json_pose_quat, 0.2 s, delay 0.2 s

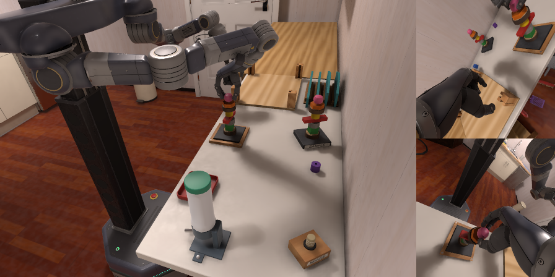R 450 106 174, 0 0 -100, -99 17 0, 28, tips 15 25 125, 24 68 125, 6 68 125, -10 40 66, -22 39 59. L 403 361 153, 9 19 -98, -90 43 0, 30, tips 15 -16 125, 15 -78 126, 6 -43 74, -10 -40 66, -22 -39 59. Base. Camera 719 -700 609, -33 74 -59, 93 36 -8
{"right": {"position": [0.450, 0.106, 0.174], "rotation": [0.001, 0.643, -0.766, -0.001], "gripper": 0.028, "thumb": [0.015, 0.025, 0.125], "index": [0.024, 0.068, 0.125], "middle": [0.006, 0.068, 0.125], "ring": [-0.010, 0.040, 0.066], "little": [-0.022, 0.039, 0.059]}, "left": {"position": [0.403, 0.361, 0.153], "rotation": [0.090, -0.533, 0.840, 0.056], "gripper": 0.030, "thumb": [0.015, -0.016, 0.125], "index": [0.015, -0.078, 0.126], "middle": [0.006, -0.043, 0.074], "ring": [-0.010, -0.040, 0.066], "little": [-0.022, -0.039, 0.059]}, "base": [0.000, 0.000, 0.000]}

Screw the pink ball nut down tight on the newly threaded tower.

{"right": {"position": [0.450, 0.105, 0.174], "rotation": [0.002, 0.622, -0.783, 0.000], "gripper": 0.010, "thumb": [0.015, 0.027, 0.125], "index": [0.024, 0.066, 0.126], "middle": [0.006, 0.067, 0.126], "little": [-0.021, 0.039, 0.059]}, "left": {"position": [0.403, 0.360, 0.153], "thumb": [0.015, -0.015, 0.124], "little": [-0.021, -0.039, 0.059]}}
